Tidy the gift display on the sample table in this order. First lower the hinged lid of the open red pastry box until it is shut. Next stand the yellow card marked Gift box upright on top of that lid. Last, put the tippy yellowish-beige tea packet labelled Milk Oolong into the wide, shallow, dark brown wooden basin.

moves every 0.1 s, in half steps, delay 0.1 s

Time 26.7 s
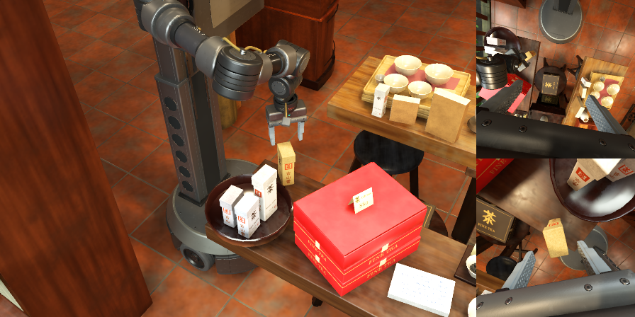C544 R521754530501600500402501483074e490659484 L541646573500600500558500581110e537568644

hold
R500526500500500500490
R498552499
R496562499e503540507
R498556499e503538510
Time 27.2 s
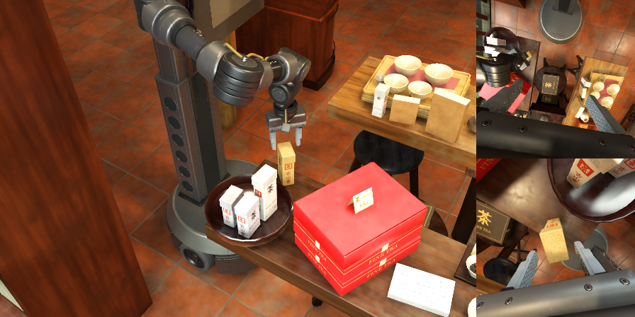C544 R520762530500600501401500483064e491665485 L541646573500600500558500581110e537568644

R500552500e501538508
R500544500
R500524500
hold
hold
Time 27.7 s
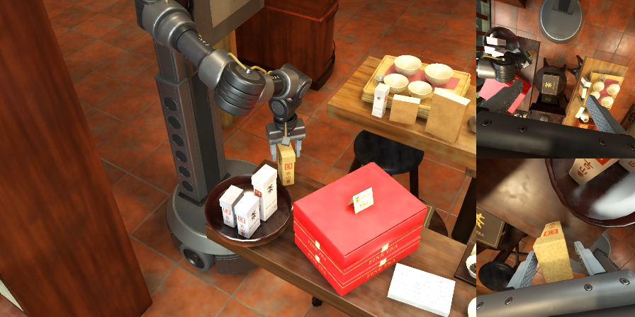C544 R520771530500600500401500483064e490672486 L541646573500600500558500581110e538567644

R500500500
hold
R500500500500500500497
R500500500500500500496
hold
R500500500500500500497
hold
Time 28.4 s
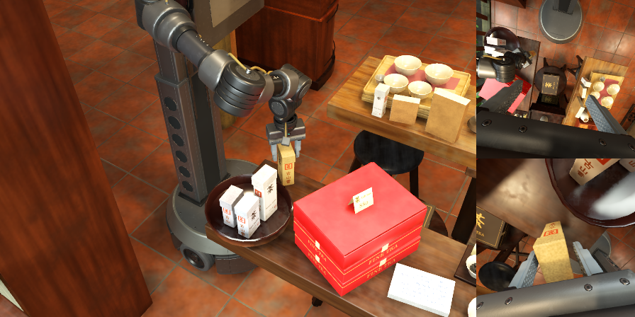C544 R520771530500600500401500483060e490672486 L541646573500600500558500581110e538567644

R500500500500500500497
hold
R500498500500500500497
hold
R499500502500500500497
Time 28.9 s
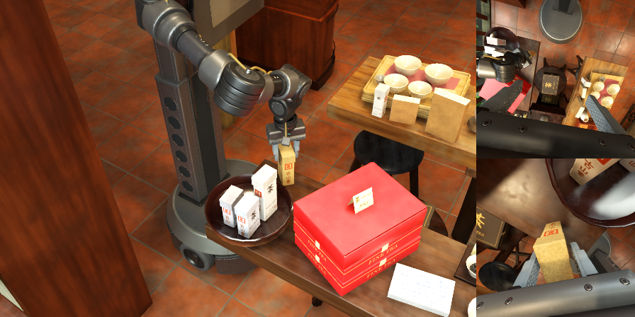C544 R520771530500600500401500483051e490672486 L541646573500600500558500581110e538567644

hold
R500500500500500500497
hold
R500500500500500500497
hold
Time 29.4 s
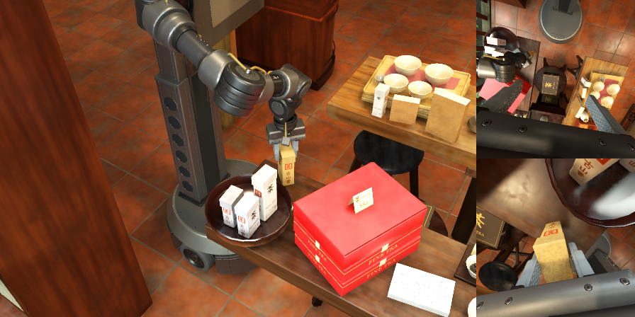C544 R520771530500600501401500483042e490672486 L541646573500600500558500581110e538567644

R500500500500500500497
hold
R500500500500500500497
hold
hold
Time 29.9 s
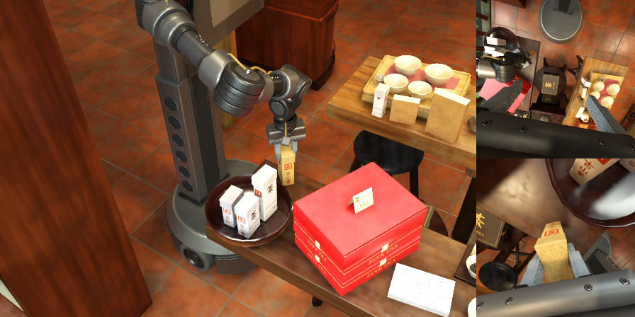C544 R520771530500600501401500483037e490672486 L541646573500600500558500581110e538567644

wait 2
R496468499
R491436499497500500500
R483410496
R471404489
R447420477e454438465
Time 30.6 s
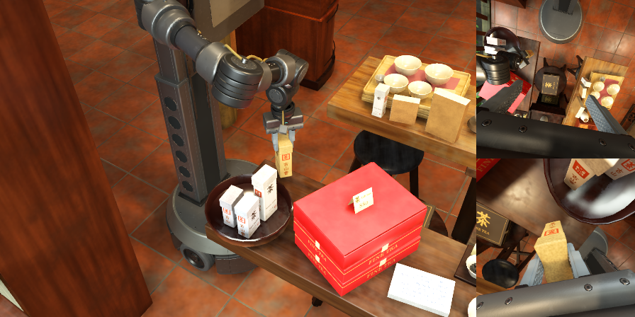C544 R517755528500600499401500483037e488660482 L541646573500600500558500581110e538567643

R424450466e434456458
R411478449e412480452
R410494436e393492451
R418506425e382502453
R434514424e383508464
